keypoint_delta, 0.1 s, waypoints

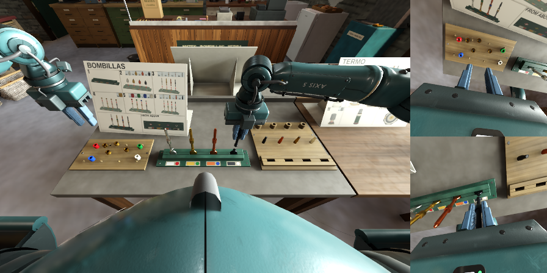R 112 349 298, 0 100 0, 100 0 0, 15. L -377 299 315, -1 100 0, 100 1 0, 30. Base. Head 0 50. Camera 489, 0 77 64, 100 0 0

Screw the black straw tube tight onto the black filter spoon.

R499509500507500500493500500 L500500500501500500501501500 B500500500 E500499
